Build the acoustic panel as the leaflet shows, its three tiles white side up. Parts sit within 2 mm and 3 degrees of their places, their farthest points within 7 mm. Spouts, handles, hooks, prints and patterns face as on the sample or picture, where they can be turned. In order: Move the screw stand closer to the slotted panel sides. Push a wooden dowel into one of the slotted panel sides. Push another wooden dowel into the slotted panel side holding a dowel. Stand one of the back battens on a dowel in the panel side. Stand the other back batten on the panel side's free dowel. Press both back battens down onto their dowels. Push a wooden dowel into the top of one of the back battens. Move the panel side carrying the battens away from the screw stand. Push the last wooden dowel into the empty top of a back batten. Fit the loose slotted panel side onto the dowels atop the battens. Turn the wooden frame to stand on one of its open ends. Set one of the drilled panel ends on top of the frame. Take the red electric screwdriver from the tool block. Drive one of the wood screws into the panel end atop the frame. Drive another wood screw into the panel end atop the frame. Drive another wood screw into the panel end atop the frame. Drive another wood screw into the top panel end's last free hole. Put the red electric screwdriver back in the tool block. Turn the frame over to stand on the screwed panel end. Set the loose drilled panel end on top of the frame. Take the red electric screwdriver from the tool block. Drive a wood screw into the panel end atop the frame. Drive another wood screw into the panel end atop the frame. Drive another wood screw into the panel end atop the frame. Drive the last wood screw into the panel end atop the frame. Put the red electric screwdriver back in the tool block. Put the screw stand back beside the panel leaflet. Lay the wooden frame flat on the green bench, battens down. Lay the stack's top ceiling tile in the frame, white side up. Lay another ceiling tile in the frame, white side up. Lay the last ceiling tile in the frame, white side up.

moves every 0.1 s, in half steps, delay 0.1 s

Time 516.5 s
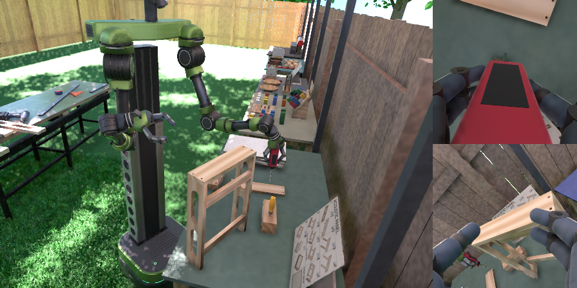C528 R460621504593520469464560429055t500464645i512535646m488535646e394671577 L590700592501600500600499500035t500525644i512473646m488473646e502662638

hold
hold
hold
B499497502
B496489506
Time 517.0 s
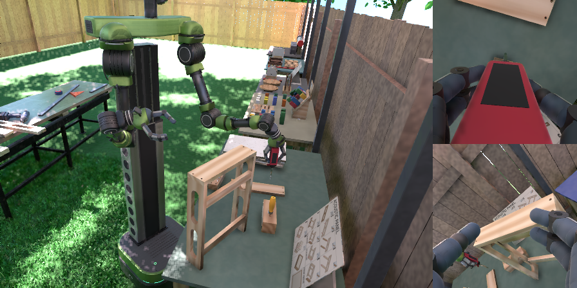C528 R460620504593520470464560429055t500464645i512535646m488535646e394670577 L590700592500600500600500500035t500525644i512473646m488473646e501661638

B493477511
B489466517
B487455522
B484447526
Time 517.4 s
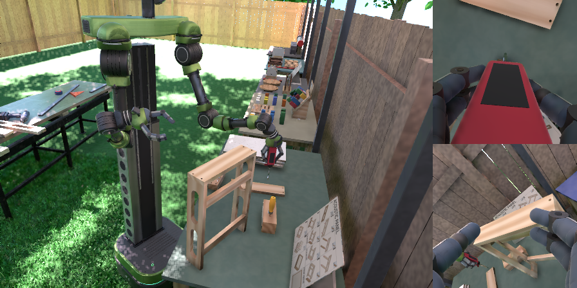C528 R457620501594521473466560427055t500464645i512535646m488535646e385670570 L584700594500600500600500504035t500525644i512473646m488473646e489662636

B482440529
B481436532
B481433534
B481434534
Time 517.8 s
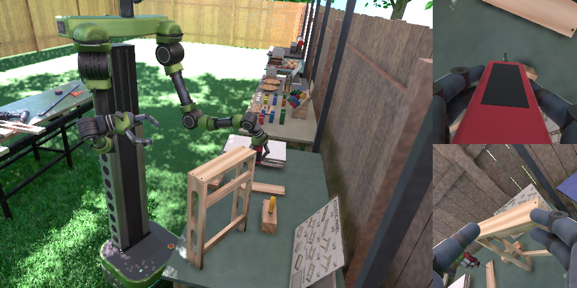C528 R444620490596520481472560425055t500464645i512535646m488535646e368670553 L563699594501600500599499512035t500525644i512473646m488473646e466661628

B481436532
B482440530
R498498504 B484446527
B486455523
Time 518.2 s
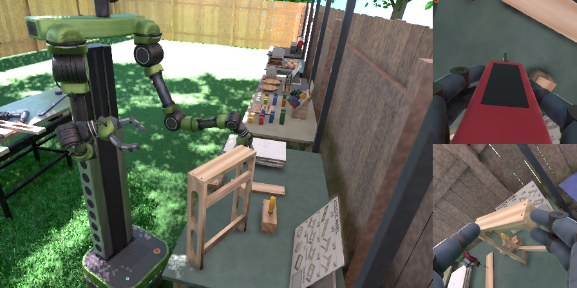C528 R434620479597520490479560423055t500464645i512535646m488535646e353670536 L543699593501600500598499521035t500525644i512473646m488473646e445661619

B489465518
B492475512
B496487507
hold
